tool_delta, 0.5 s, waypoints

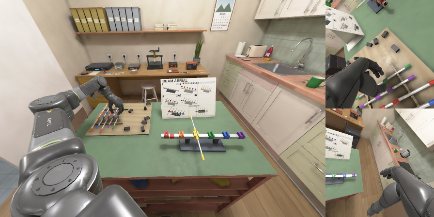R 375 37 176, 0 100 0, 62 0 79, 96, tips 15 -12 123, 21 106 124, 4 106 125, -13 107 122, -28 104 102. L -337 479 588, -27 96 -1, -96 -27 -2, 24, tips 15 -27 125, 24 -66 125, 6 -66 125, -9 -40 66, -22 -39 60. Base. Head 38 36. Camera 557, -1 61 79, 100 1 0

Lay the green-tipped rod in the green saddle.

R499501501500500500500 L499488544501500500500t500500500m500500500r500500500l500499500 B500500500
